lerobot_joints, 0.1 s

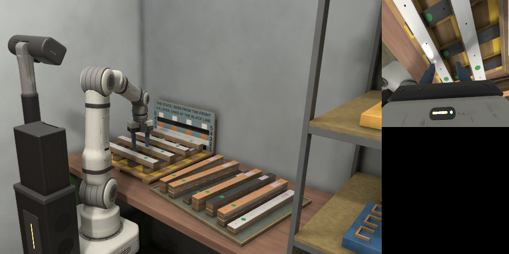R joints -19 0 117 0 63 -46, 422 127 126, -1 0 -100, 91 -42 -1, 52. Torso joints 313. Base. Camera -692 -918 694, 79 54 -30, 57 -82 2
{"j1.pos": -19.1, "j2.pos": -0.1, "j3.pos": 116.9, "j4.pos": 0.4, "j5.pos": 63.4, "j6.pos": -46.1, "grip.pos": 47, "t1.pos": 312.8, "forward.pos": 0.0, "left.pos": 0.0, "turn_left.pos": 0.0}

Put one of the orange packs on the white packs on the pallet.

{"j1.pos": -13.8, "j2.pos": -0.3, "j3.pos": 116.9, "j4.pos": -0.2, "j5.pos": 63.8, "j6.pos": -40.7, "grip.pos": 47, "t1.pos": 312.8, "forward.pos": -0.3, "left.pos": 0.0, "turn_left.pos": 0.0}
